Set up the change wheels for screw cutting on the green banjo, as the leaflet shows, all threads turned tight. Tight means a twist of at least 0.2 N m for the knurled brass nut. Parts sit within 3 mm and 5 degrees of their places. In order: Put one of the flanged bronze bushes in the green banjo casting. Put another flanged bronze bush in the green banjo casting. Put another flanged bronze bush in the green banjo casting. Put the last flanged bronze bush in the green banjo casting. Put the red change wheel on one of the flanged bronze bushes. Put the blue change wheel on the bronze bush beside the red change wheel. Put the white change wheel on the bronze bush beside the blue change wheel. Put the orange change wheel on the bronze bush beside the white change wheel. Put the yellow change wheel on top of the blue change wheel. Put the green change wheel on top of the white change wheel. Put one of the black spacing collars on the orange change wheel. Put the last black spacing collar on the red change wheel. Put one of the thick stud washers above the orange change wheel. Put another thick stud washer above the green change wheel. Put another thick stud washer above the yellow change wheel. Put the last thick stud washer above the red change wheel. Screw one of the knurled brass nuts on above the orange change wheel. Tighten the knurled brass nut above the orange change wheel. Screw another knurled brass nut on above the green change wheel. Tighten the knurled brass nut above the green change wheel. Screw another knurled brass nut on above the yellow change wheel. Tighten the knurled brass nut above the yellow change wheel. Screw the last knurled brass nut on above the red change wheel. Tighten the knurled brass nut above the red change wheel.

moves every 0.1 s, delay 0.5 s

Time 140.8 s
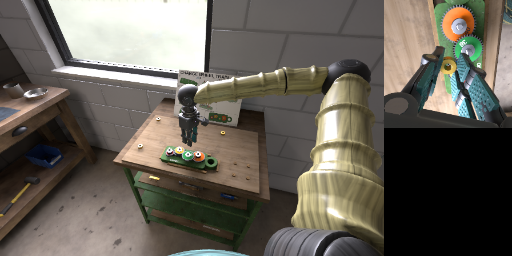C541 R503640387500600500452500412022e618557364 E471540

hold
R500504500
R500508500501500500500
R500510500
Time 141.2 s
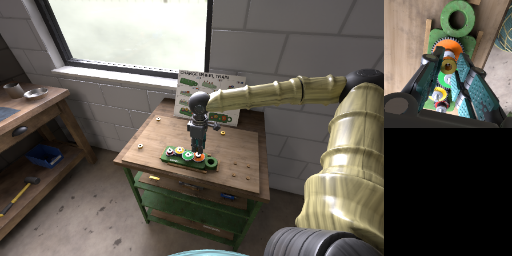C541 R508643383500600499465499406022e623560361 E471540

R500510500500502500500
R500507500500513499500
R500502500500527499500
R500501500500540500500
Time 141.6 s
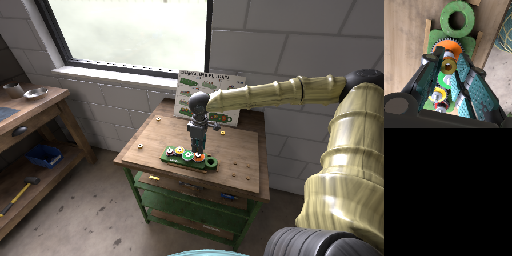C541 R508644383500600499465499406022e623560361 E471540

R500501500500548500500e500503500
R500501499500551500500
R500501499500551500500
R500501499500551500500
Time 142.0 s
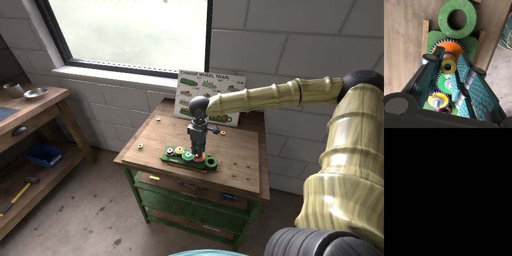C541 R508647383500600500447500415022e622560362 E471540

R500501499500552500500e500502500
R500501499500552500500
R500501499500552500500
R500501499500551500500
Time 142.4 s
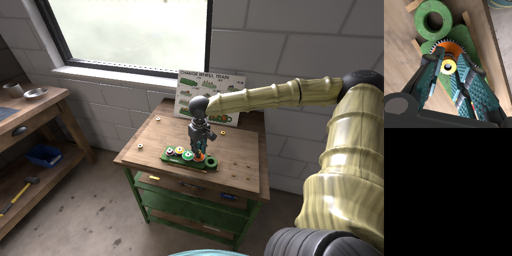C541 R508647383500600500403500474022e622560362 E471540

R500501499500551500500e500502500
R500501499500551500500
R500501499500552500500
R500501499500552500500
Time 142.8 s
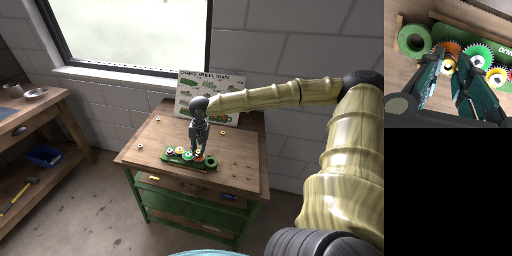C541 R508647383500600500409500542022e622560362 E471540

R499501499500552500500
R499501499500552500500e499502501
R499501499500552500500
R500501499500551500500
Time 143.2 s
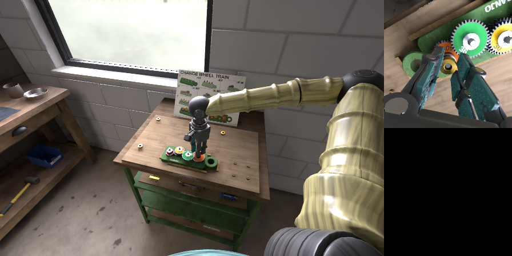C541 R508647383500600500474500597022e622560362 E471540

R500501499500551500500
R500501499500551500500e500501500
R499501499500551500500
R499501499500552500500
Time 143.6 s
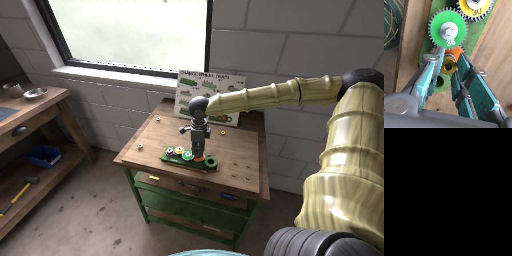C541 R508647383500600500542500591022e622560362 E471540

R499501499500552500500e501502500
R500501499500551500500
R500501499500551500500
R500501499500552500500
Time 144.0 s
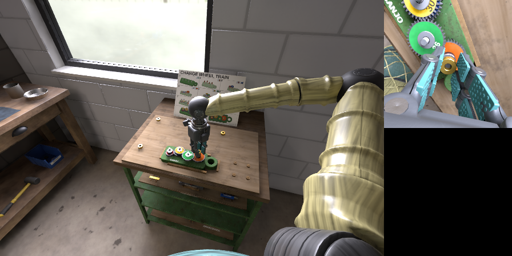C541 R508647383500600500596500526022e622560362 E471540

R499501499500552500500
R499501499500551500500e501501500
R500501499500537500500
R500501499500517500500
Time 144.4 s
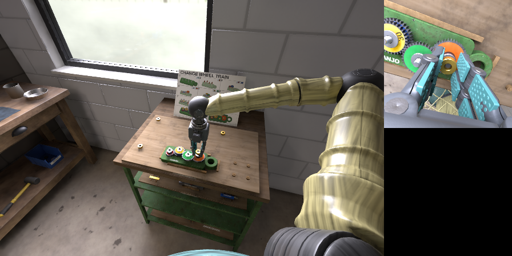C541 R508647383500600500587500451022e622559362 E471540

R500501499500506500500
R500501499500503500500
R499501499500503500500
R499501499500503500500
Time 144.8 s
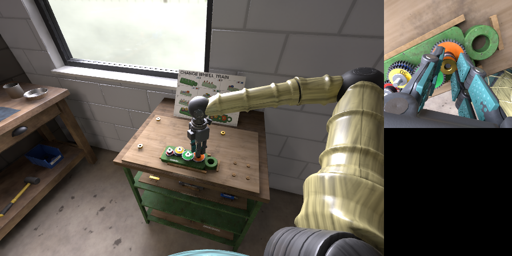C541 R508647383500600500539500408022e622559362 E471540

R500501499500503500500
R500501499500502500500
R500501499500502500500
R500501499500503500500
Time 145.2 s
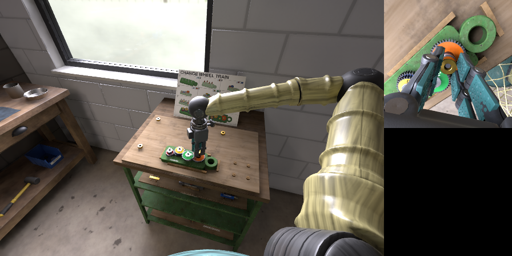C541 R508647383500600500528500404022e622559362 E471540

R500501499500503500500
R499501499500503500500
R499501499500503500500
R500501499500503500500
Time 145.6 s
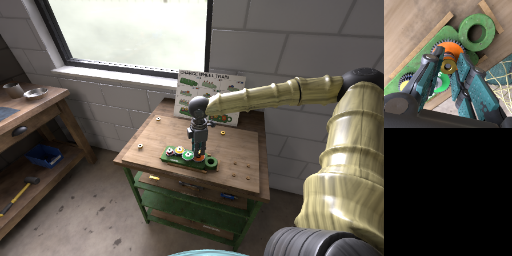C541 R508647383500600500523500403022e622559362 E471540

R500501499500502500500
R500501499500502500500
R500501499500503500500
R500501499500503500500
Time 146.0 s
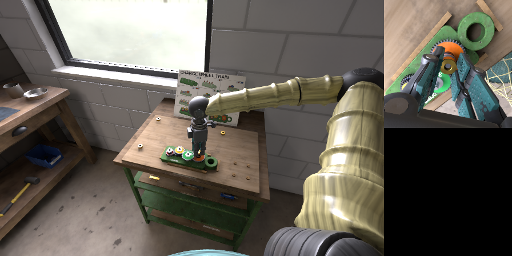C541 R508647383500600500519500402022e622559362 E471540

R499501499500503500500
R499501499500503500500
R500501499500502500500
R500501499500502500500
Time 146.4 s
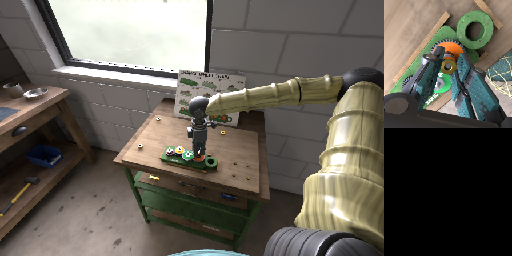C541 R508647383500600500515500401022e622559362 E471540

R500501499500503500500
R497502498
R488505493499500501500e483480507
R483507489498499501500e470456509
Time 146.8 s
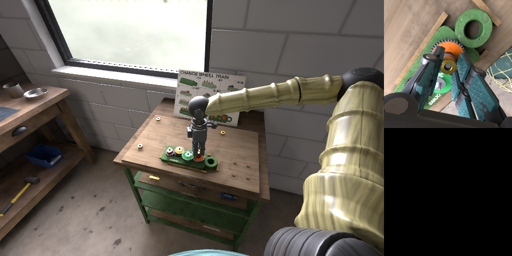C541 R508647383500600500510500400022e622559362 E471540

R482508488497500501500e466444506
R485507489498502502500e468441498
R492504494500504501500e473440490
R498501497501506499500e481447484
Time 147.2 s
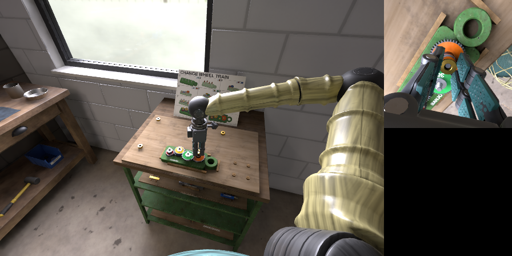C541 R506648382501600500506500400022e618555363 E471540

R498501497501505497500e488462485
R497501496500504497500e492474488
R497501496499504499500e494480490
R499501497499504501500e494481490
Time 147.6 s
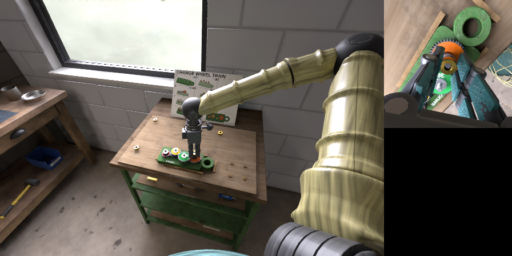C541 R498648378498600499504499400022e593527358 E471540

R500500498500503502500e491481490
R501499499500505502500e485479489
R501499499500510502500e472473487
R501499499500514501500e456468485
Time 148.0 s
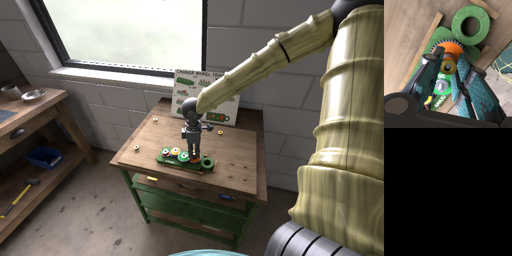C541 R501648379502600500497500400022e582508355 E471540

R501499499500516501500e449470485
R501499499500516501500e451475485
R500499499500516500500e456481487
R500499499500516500500e459485488
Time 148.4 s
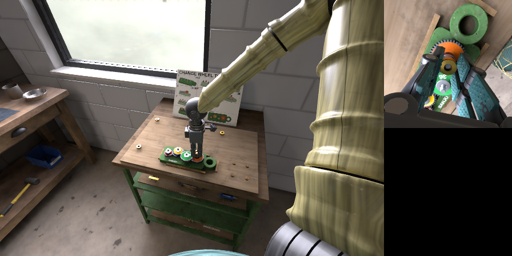C541 R507648382501600500486500401022e575496353 E471540

R500499499500520500500e454486487
R500500499500526499500
R500500499500522499500
R500499499500511499500
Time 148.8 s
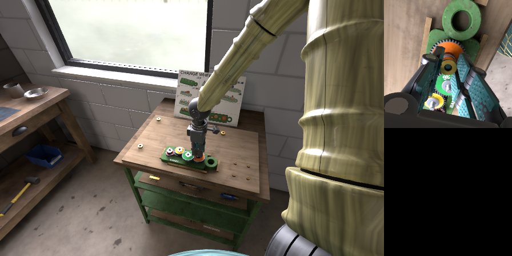C541 R508648383500600500462500407022e556485348 E471540

hold
hold
R501500499500499499513
hold
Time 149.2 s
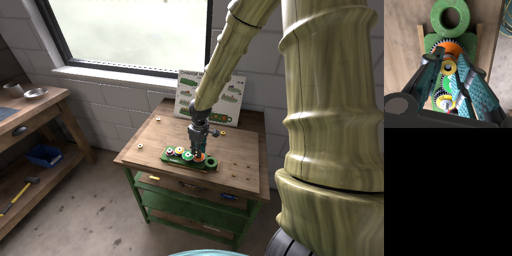C541 R508648383499600500437500423022e539481343 E471540

hold
hold
R499498500500498500500
R500494500499492500500
